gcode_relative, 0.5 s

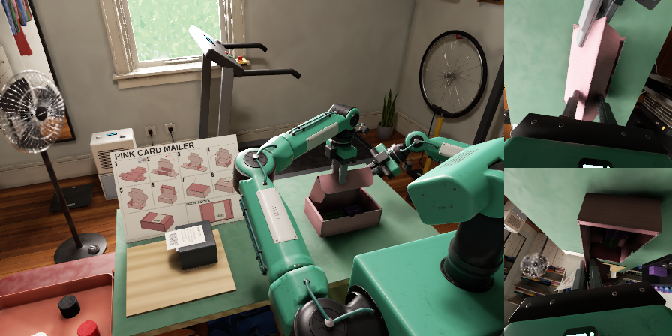R 634 -180 142, 21 75 -63, -94 -3 -35, 6. L 613 -81 178, -7 -1 -100, -100 -1 7, 34. Base. Camera -248 456 844, 81 -23 -54, -28 -96 -2

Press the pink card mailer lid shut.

T1 G91 G1 X-18.4 Y-0.6 Z-14.7 A-0.4 B-17.5 C-0.1 S3.2
T2 G91 G1 X-28.7 Y0.8 Z-21.8 A-0.3 B-17.9 C0.5 S28.4
